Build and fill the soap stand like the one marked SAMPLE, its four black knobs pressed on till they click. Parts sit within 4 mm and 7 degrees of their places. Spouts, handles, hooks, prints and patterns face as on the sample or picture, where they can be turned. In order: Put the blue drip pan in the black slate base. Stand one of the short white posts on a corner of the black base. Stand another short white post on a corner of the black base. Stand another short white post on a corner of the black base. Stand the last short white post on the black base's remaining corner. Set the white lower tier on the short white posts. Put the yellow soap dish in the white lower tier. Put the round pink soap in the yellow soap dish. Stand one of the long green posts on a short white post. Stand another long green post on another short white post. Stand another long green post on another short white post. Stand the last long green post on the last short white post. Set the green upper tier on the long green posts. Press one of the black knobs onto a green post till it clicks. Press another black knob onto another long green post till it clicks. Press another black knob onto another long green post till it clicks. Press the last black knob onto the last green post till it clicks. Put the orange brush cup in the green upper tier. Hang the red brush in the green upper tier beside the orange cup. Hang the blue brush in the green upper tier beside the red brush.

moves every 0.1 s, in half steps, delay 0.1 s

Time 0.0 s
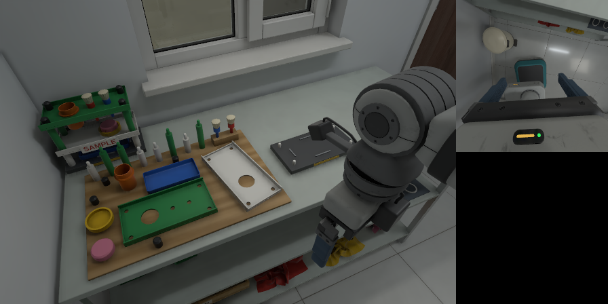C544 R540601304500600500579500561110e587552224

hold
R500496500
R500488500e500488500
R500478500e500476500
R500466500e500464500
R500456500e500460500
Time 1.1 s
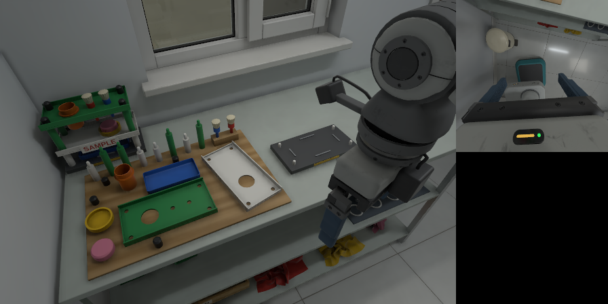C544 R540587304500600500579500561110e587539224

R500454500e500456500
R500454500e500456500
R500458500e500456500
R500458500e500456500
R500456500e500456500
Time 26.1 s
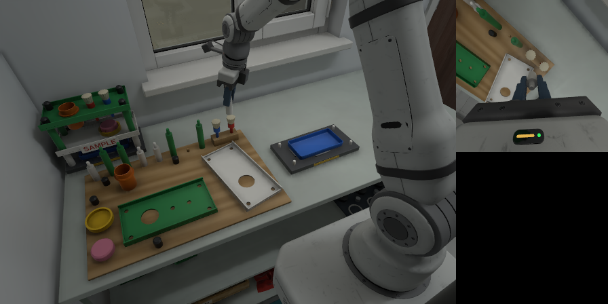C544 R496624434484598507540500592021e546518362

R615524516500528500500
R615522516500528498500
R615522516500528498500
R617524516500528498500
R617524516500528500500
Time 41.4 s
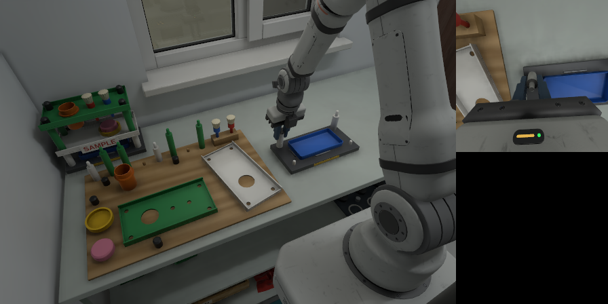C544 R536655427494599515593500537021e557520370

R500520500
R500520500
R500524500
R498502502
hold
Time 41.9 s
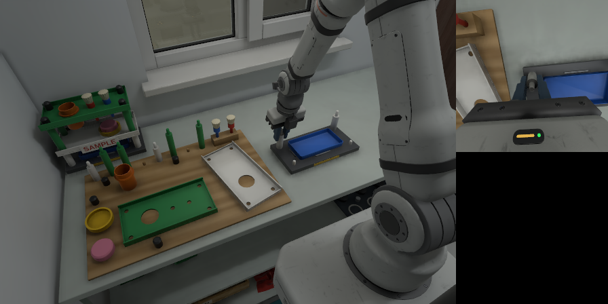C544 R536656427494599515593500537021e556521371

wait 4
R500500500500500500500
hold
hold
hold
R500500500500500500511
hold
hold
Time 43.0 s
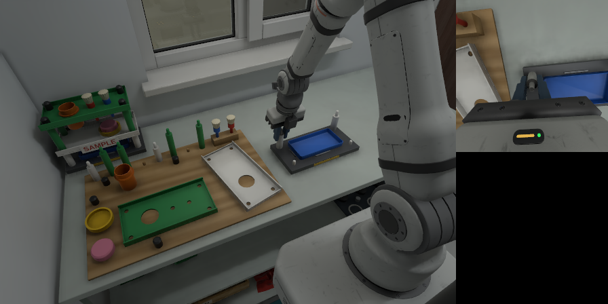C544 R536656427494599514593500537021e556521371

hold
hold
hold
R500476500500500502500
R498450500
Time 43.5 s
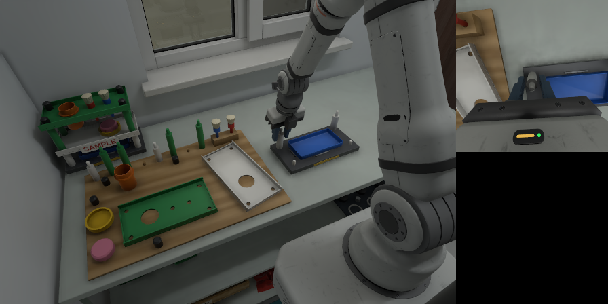C544 R536656427494599514593500537032e556521371

R494420498500498500500
R484404497500496500500
R460400496498490500500
R436412496498486498506
R412442495496480498500
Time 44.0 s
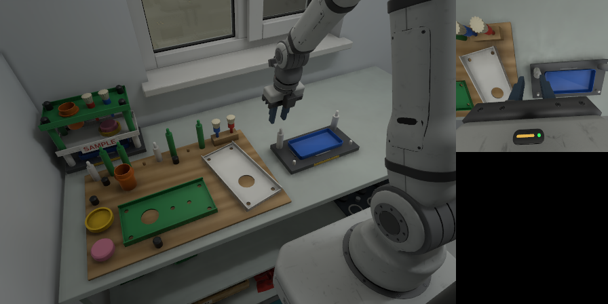C544 R530635427493599514591501542032e560513358

R395470494496476498500
R387490492494474498500
R383498490496474498500
R383502490496474498500
R383500490496472498500
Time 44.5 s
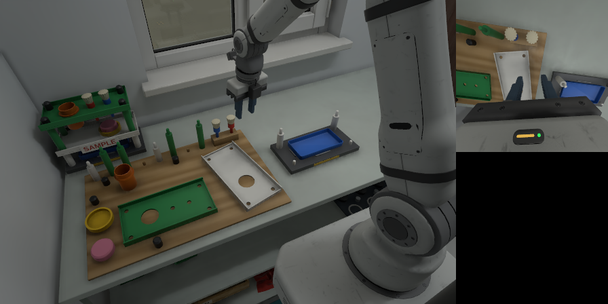C544 R503629424493599509580500560038e550514356

R383500492496472498500
R385500492496474498500
R385500492496474496500
R385500492496474496500
R385502492498472498500
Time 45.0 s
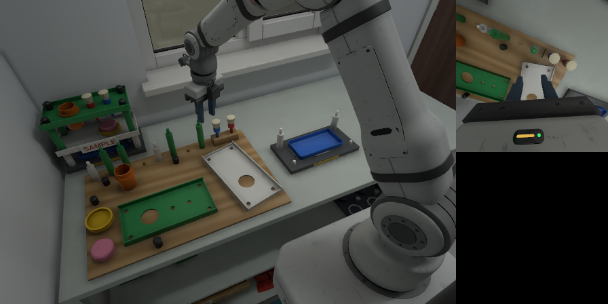C544 R474629421495600503564500577038e534522361

R385502490498474498500
R385500490498474498500
R385504492498474496500
R392522494498474496500
R401542493498476496500
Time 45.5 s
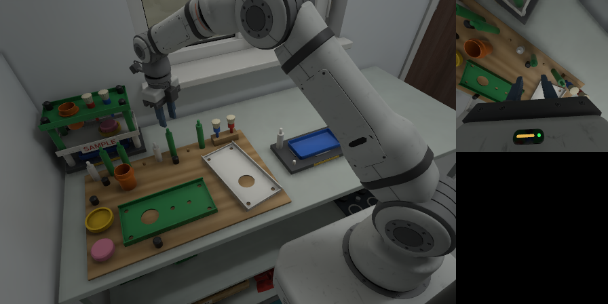C544 R444629418498600500544500590038e517537364

R430564494498484498500
R460574496500492500500
R486562499500498502500
R496538500
R500516500
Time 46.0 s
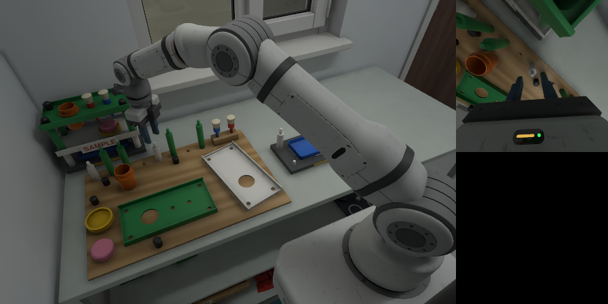C544 R431645417500600499535501594038e504554367

R502504500
hold
hold
hold
R502518500
R502536500502498498500
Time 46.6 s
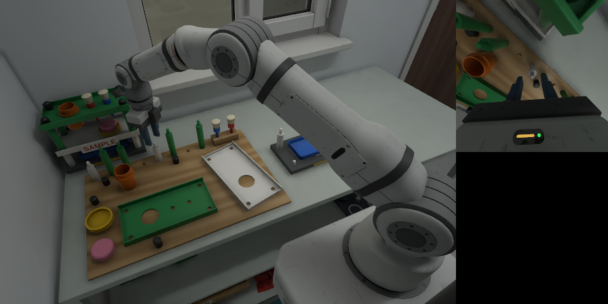C544 R432646417499600499535501594038e504554368

R502552500
R500554500
R500548500
R500536500
R500518500
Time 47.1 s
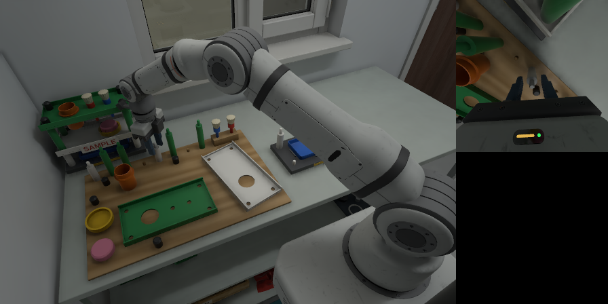C544 R432657417500600500534500594038e501559369

hold
R500498500
hold
R500500500500500500473
hold
hold
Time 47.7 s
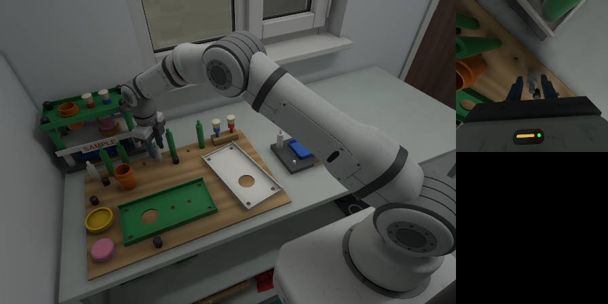C544 R432660417500600500534500594036e501561369

hold
hold
hold
R500496500
R500482500
R500464500
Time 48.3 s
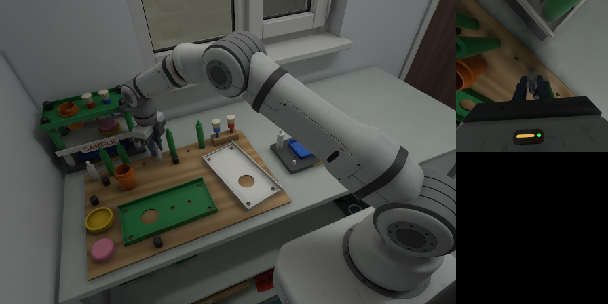C544 R432660417500600500534500594021e501561369

R500436498
R502412498
R508392498500502500500
R518386499500504500500
R538394496500508500500
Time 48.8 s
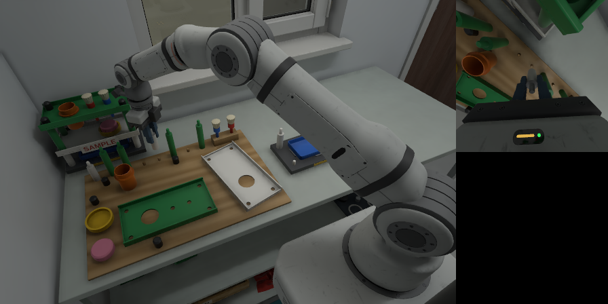C544 R432645417500600500534500594021e504552367

R562410493500512500500
R588446489500518500500
R605484486498522498500
R613514484498526498500
R615524486500526498500
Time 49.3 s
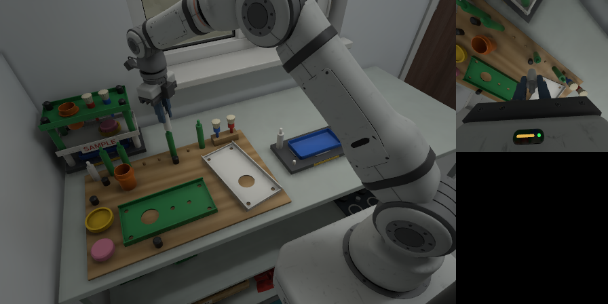C544 R449625415500600500546500589021e518533362

R617526485500524500500
R615526484500524500500
R615526486498524498500
R615526486500524498500
R613528486500524498500
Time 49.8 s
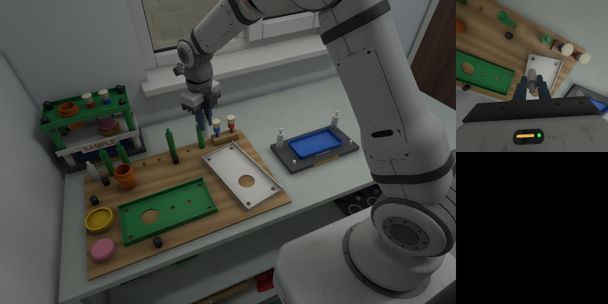C544 R479631412500600500564500577021e534521358

R613526484500524500500
R615526484500526500500
R615526486500526498500
R615528486500524498500
R613528486500524498500
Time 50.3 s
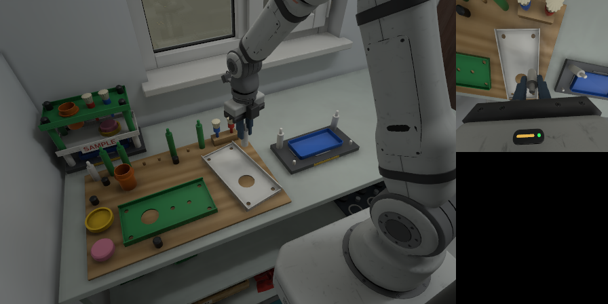C544 R505638410500600500578500562021e547515355

R613528484498524500500
R611526486500524500500
R603530486500522498500
R590532489500518498500
R558530493500512498500
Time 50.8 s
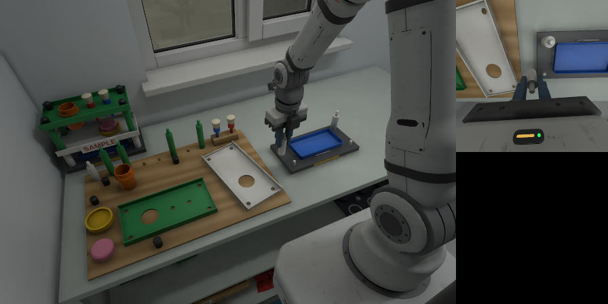C544 R534645407499600499590501544021e559512356

R530524496500506500500
hold
R502504500500502500500
hold
hold
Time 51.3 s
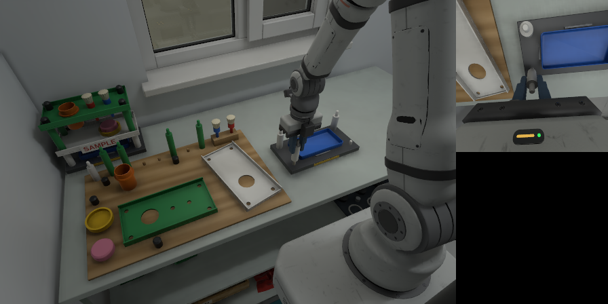C544 R545651405500600499593501538021e561513359

hold
R500502500
R500506502
R502508502
R502510502502500500500
R500512500
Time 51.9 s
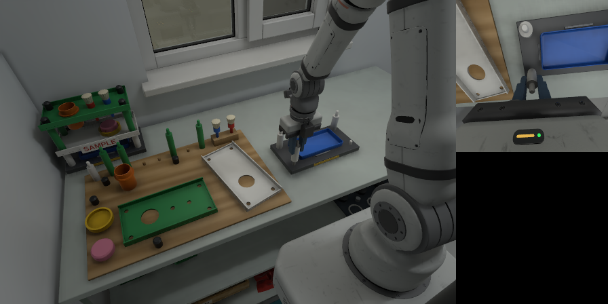C544 R545652406500600499593500537021e561514360

R500512498
R500512498
R500512500
R500514500
R500516500
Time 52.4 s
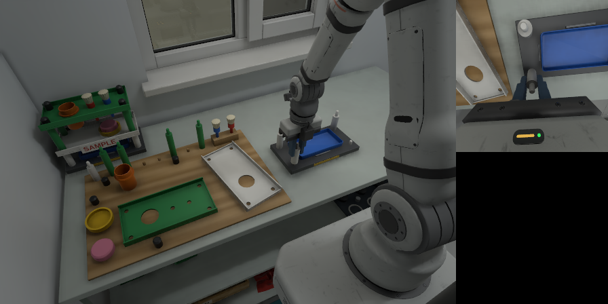C544 R545654406500600500593500537021e560515362

R500518500
R500520500
R500520500
R500520500
R500520500
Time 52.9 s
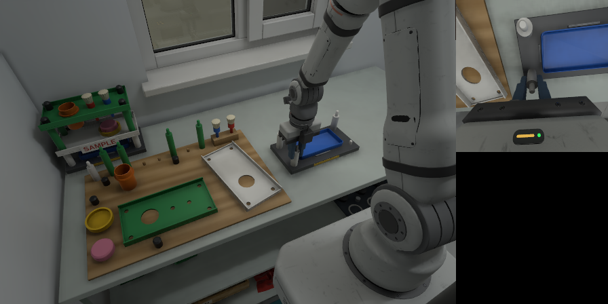C544 R545657406500600500593500537021e559516364

R500500502
hold
hold
hold
hold
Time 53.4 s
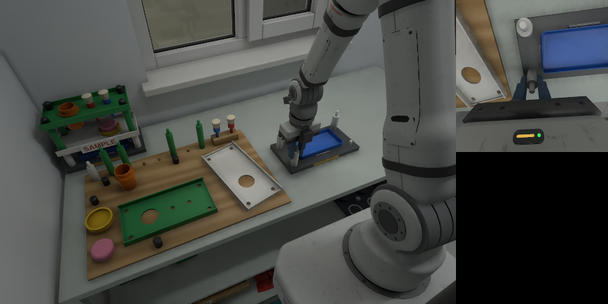C544 R545657406500600499593500537021e559516364

hold
R500500500500500500511
hold
hold
hold
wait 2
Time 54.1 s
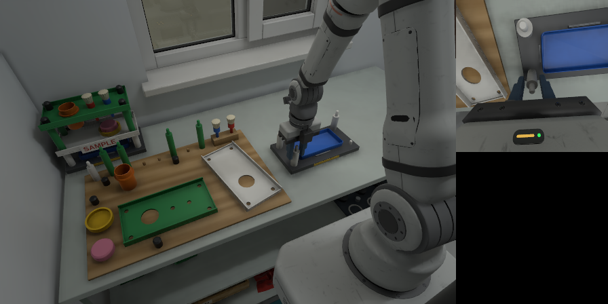C544 R545657406500600499593500537032e559516364

R500478500
R500450500
R496420500
R486404499502500500500
R464400500504498500500
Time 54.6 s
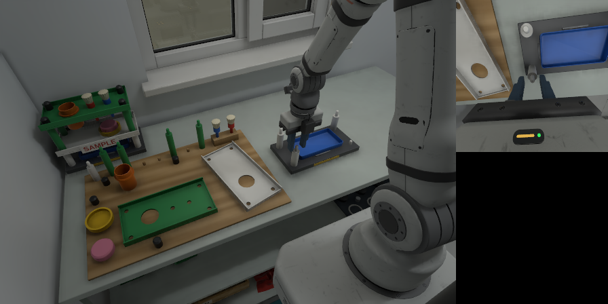C544 R545648406500600499593500537032e562512357

R442408499504498502506
R418436499506498504500
R400464500508498504500
R388486498510496503500
R384496498510496503500
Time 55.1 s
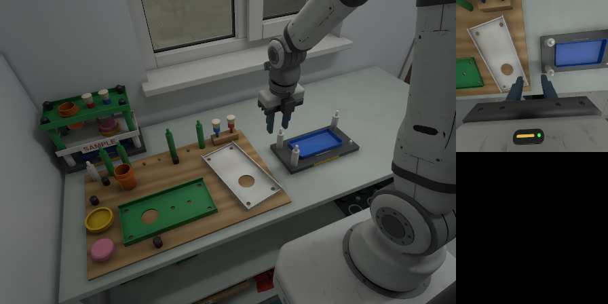C544 R526628405498600506592499539038e562507342

R384500498510496505500
R384502498510498505500
R384502498508498506500
R384500498508496506500
R384500498510496505500
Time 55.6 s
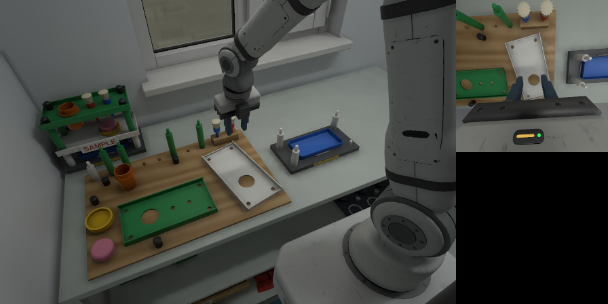C544 R499628404495599513591499541038e550510344

R386500496510496505500
R384500496510498505500
R384500498510498505500
R384500498510496505500
R386500498510496507500
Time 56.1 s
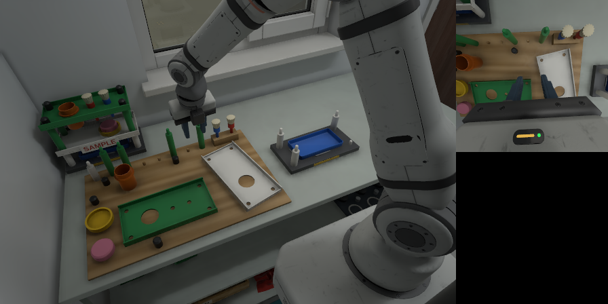C544 R467628402490597522590499543038e535515346

R386498498510496507500
R384498498510496505500
R384498498510496505500
R384500496510498505500
R386500496510498505500
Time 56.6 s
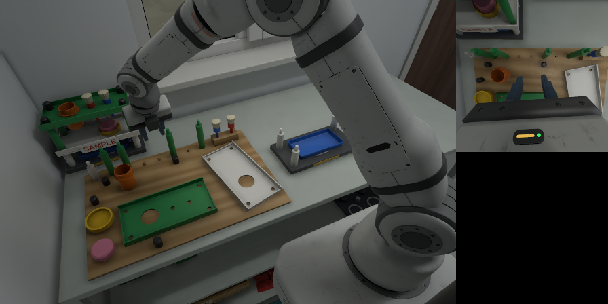C544 R437628401485594530589499546038e519525346

R384500496510496505500
R384498498510496505500
R384498498510496507500
R384500498510498507500
R386504498510496505500
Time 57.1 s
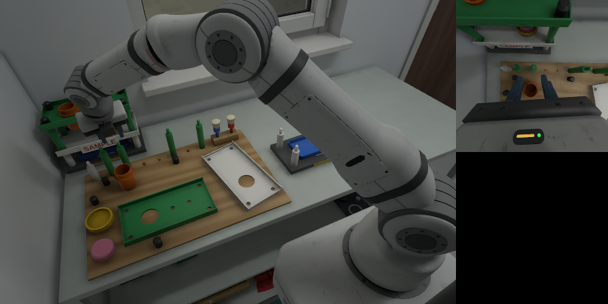C544 R407628399480590538588499548038e502540346

R390520498508496506500
R400542498508496506500
R430564500506498506500
R460574500
R486558501
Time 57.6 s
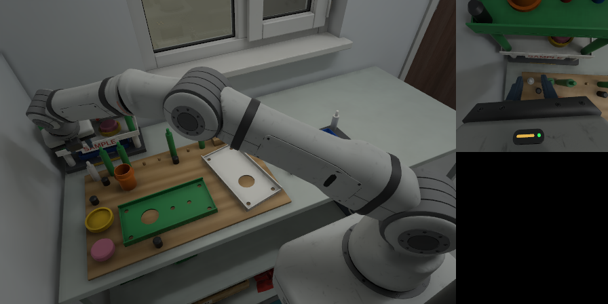C544 R385635398476587543587499550038e486566346

R496536500
R500516500
hold
hold
hold
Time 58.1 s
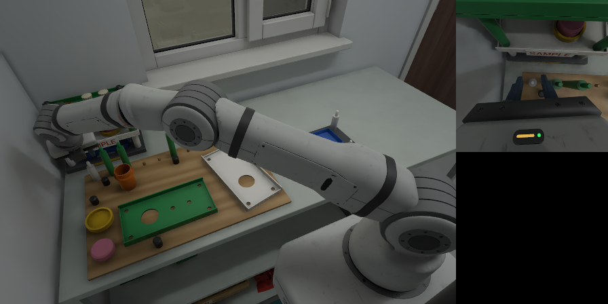C544 R383644398475587543587500550038e484572346

hold
R502516498
R502536498502500500500
R500554498
R500558500
R500550500
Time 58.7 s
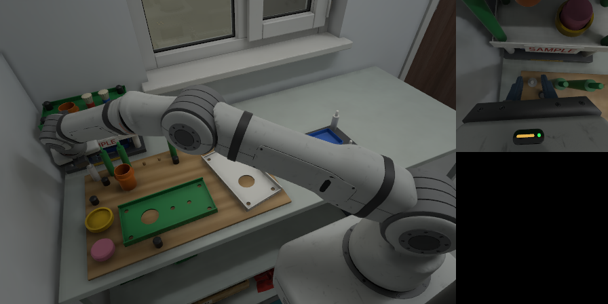C544 R383652398475586544587499550038e483574346

R502536500
R500518498
hold
R500498500
hold
hold
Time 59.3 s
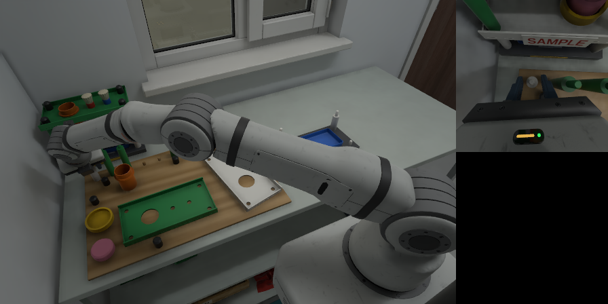C544 R383658398475586544587499550038e482578346

hold
R500500500500500500473
hold
hold
hold
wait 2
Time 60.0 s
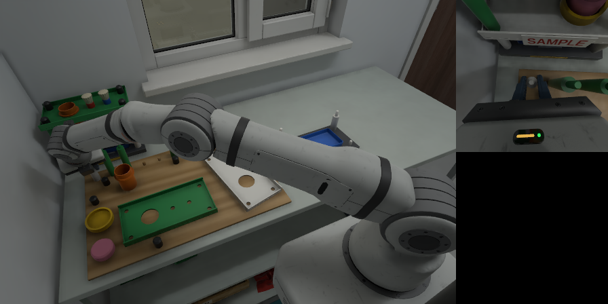C544 R383659398475586544587499550021e482578346

R500490500
R500474500
R500448500
R500422500
R504396500
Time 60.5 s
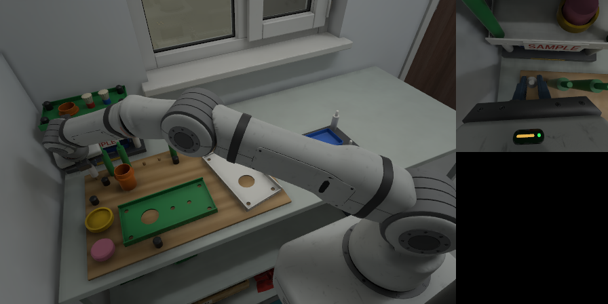C544 R383652398475586544587499550021e483576346

R510376499
R526368503
R546374505500498500500
R577402510500496500500
R607440512500494500500
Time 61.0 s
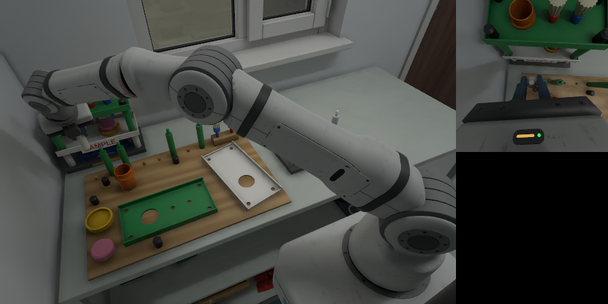C544 R390621399474586544586500551021e490557345

R627476513498492500500
R635496515498492500500
R637506514498494498500
R637510514500494498500
R639510514500492498500
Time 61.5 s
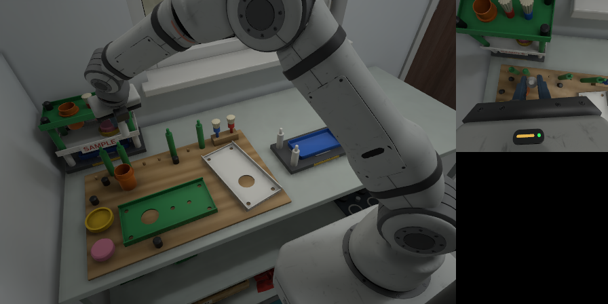C544 R418617403471586542583501556021e513529344

R639510516500492498500
R639508516498494498500
R637508514498494498500
R637508514500492498500
R637508514500492500500
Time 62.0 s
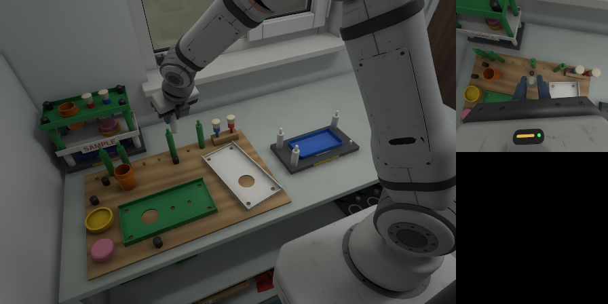C544 R453619408469586539579501561021e535515343

R635508517500494500500
R635508517500494498500
R631508515500492498500
R623508513500492498500
R617506514500494498500
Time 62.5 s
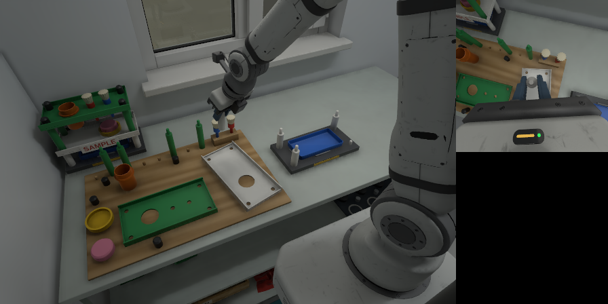C544 R491621413466586537574501567021e554508340

R617506514500494498500
R619508515500492500500
R625510515500492500500
R629510517500492500500
R635508515500492498500
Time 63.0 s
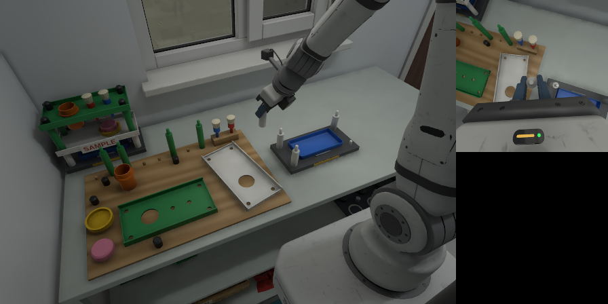C544 R518623417464586535571501571021e566505337

R637508516500492498500
R635508517500492498500
R635510517500492500500
R635510517500492500500
R637510516500492498500
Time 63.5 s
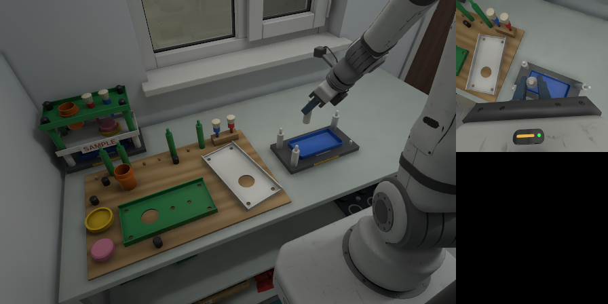C544 R556625422461586533565501576021e575505340

R637512516500492498500
R635516517498492498500
R623540515498492498500
R603570514500492498500
R569592510
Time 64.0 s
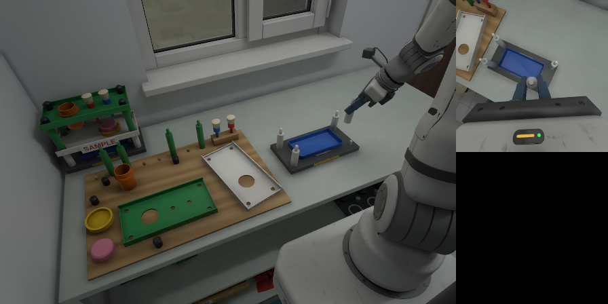C544 R586629427460586530561501579021e588509350

R534594506
R510574501
R502548498
R500522498
hold
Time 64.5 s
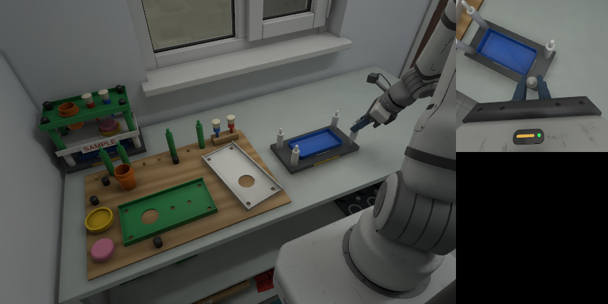C544 R596649428459586530559500581021e599519366

hold
R500500500
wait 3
R500500502
R500504504
R500510504502500502500
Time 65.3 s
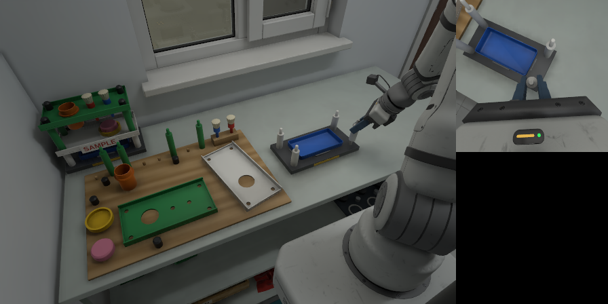C544 R596649428460587530559500581021e599519366

R502512502
R502512500
R500510500
R498512500
R500512500
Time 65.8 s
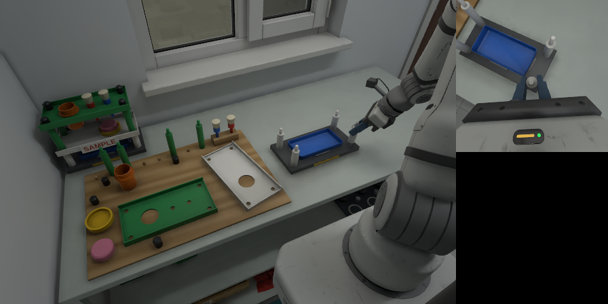C544 R596652429459586530559500581021e601521369

R500514500
R500516500
R500518500
R500520500498500498500
R500520500
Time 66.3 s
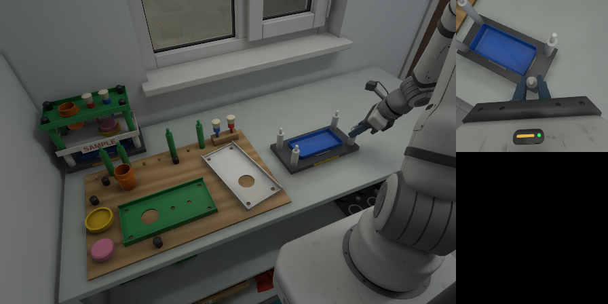C544 R596655428458586531559500581021e602523370

R500520500
R500520500
R500500502500500500500
hold
hold
